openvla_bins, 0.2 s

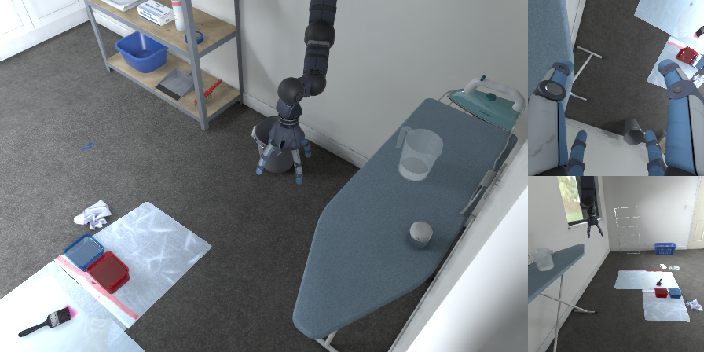R 62 -43 1286, -4 71 70, -48 -63 61, 150, tips 0 -86 147, 86 0 147, 0 86 147, -86 0 147. Base. Camera 1994, -1 -65 -76

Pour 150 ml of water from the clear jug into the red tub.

162 135 119 124 75 78 255 128 128 128 128 128 128 128 128 128 128 128 128 128 128 128
